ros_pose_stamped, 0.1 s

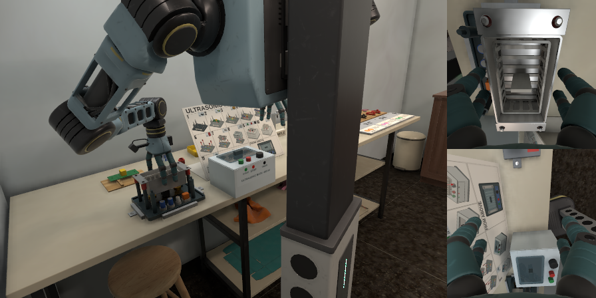R 236 -422 196, 0 0 -100, -94 33 0, 109, tips 19 -63 131, 19 63 131, -19 63 131, -19 -63 131. L 413 27 93, 1 0 -100, 96 -27 1, 97, tips 19 57 131, 19 -56 131, -19 -57 131, -19 57 131. Base. Camera -280 537 453, 60 -73 -32, -78 -62 -7
right_pose: {position: {x: 0.2357, y: -0.4225, z: 0.1962}, orientation: {x: 0.577, y: -0.817, z: 0.000, w: 0.002}}
right_gripper: {position: 0.1095}
right_thumb: {thumb_x: 0.0186, thumb_y: -0.0626, thumb_z: 0.1312}
right_index: {index_x: 0.0186, index_y: 0.0631, index_z: 0.1312}
right_middle: {middle_x: -0.0186, middle_y: 0.0626, middle_z: 0.1312}
right_ring: {ring_x: -0.0186, ring_y: -0.0625, ring_z: 0.1312}
left_pose: {position: {x: 0.4128, y: 0.0270, z: 0.0932}, orientation: {x: 0.796, y: 0.605, z: 0.002, w: 0.002}}
left_gripper: {position: 0.0973}
left_thumb: {thumb_x: 0.0185, thumb_y: 0.0570, thumb_z: 0.1310}
left_index: {index_x: 0.0186, index_y: -0.0565, index_z: 0.1310}
left_middle: {middle_x: -0.0186, middle_y: -0.0571, middle_z: 0.1310}
left_ring: {ring_x: -0.0186, ring_y: 0.0569, ring_z: 0.1314}
base: {forward: 0.0000, left: 0.0000, turn_left: 0.000}

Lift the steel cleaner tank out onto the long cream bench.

right_gripper: {position: 0.1097}
right_thumb: {thumb_x: 0.0186, thumb_y: -0.0628, thumb_z: 0.1312}
right_index: {index_x: 0.0186, index_y: 0.0630, index_z: 0.1312}
right_middle: {middle_x: -0.0186, middle_y: 0.0630, middle_z: 0.1312}
right_ring: {ring_x: -0.0186, ring_y: -0.0629, ring_z: 0.1311}
left_pose: {position: {x: 0.4128, y: 0.0269, z: 0.0930}, orientation: {x: 0.796, y: 0.605, z: 0.002, w: 0.002}}
left_gripper: {position: 0.0842}
left_thumb: {thumb_x: 0.0185, thumb_y: 0.0450, thumb_z: 0.1310}
left_index: {index_x: 0.0186, index_y: -0.0445, index_z: 0.1310}
left_middle: {middle_x: -0.0186, middle_y: -0.0451, middle_z: 0.1310}
left_ring: {ring_x: -0.0186, ring_y: 0.0459, ring_z: 0.1314}
base: {forward: 0.0000, left: 0.0001, turn_left: 0.000}
